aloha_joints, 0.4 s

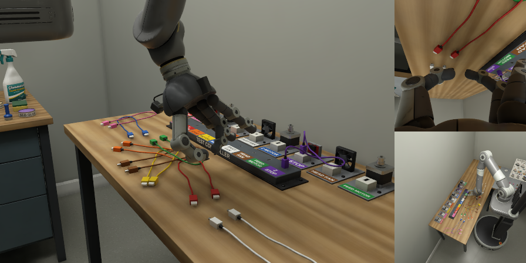R joints 38 55 22 141 66 -57 -72, 380 -178 82, 15 -42 -89, 97 25 5, 19, tips 0 -23 158, 30 122 159, 0 20 160, -30 125 157. Torso joints 974. Base. Camera -84 -749 378, 57 76 -31, 80 -60 -1
[0.658, 0.960, 0.391, 2.456, 1.148, -1.000, -1.255, 0.13, 0.000, -0.023, 0.158, 0.030, 0.122, 0.159, 0.000, 0.020, 0.160, -0.030, 0.125, 0.157, 0.974, 0.000, 0.000, 0.000]

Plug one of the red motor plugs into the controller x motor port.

[0.655, 1.000, 0.379, 2.465, 1.089, -1.078, -1.165, 0.13, 0.000, -0.022, 0.158, 0.030, 0.125, 0.157, 0.000, 0.019, 0.160, -0.030, 0.125, 0.157, 0.974, 0.000, 0.000, 0.000]
